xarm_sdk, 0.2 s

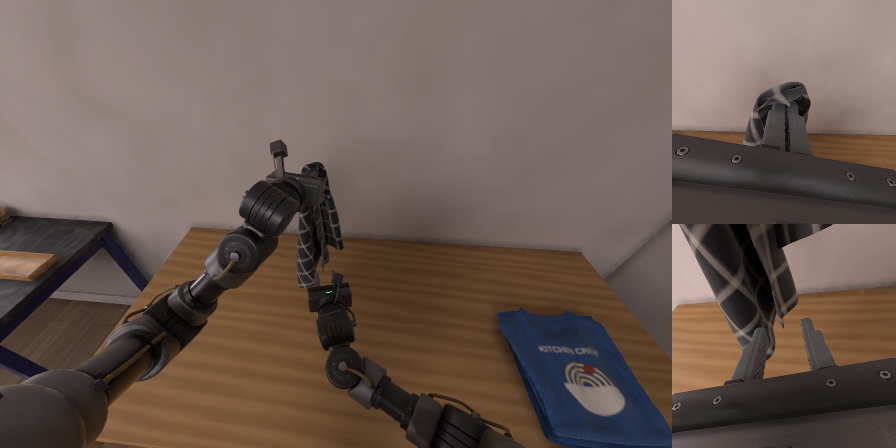R 600 98 1026, 91 26 -31, 27 -96 0, 38. L 654 129 1333, 96 -14 -25, -15 -99 -1, 2. Base. Head 7 41. Camera 134 9 1649, 75 9 -66, 12 -99 0
right.set_servo_cartesian([599.8, 97.8, 1025.5, -179.6, -72.0, 15.5])
right.set_gripper_position(293)
left.set_servo_cartesian([654.1, 129.3, 1333.2, -176.6, -75.6, -11.9])
left.set_gripper_position(14)
base.move(0.0, 0.0, 0.0)
head.move(6.9, 41.3)

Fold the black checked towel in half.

right.set_servo_cartesian([617.2, 105.4, 1026.4, -179.9, -71.9, 15.4])
left.set_servo_cartesian([654.1, 130.3, 1333.0, -176.7, -75.7, -11.9])
left.set_gripper_position(1)
base.move(-0.2, 0.0, 0.0)
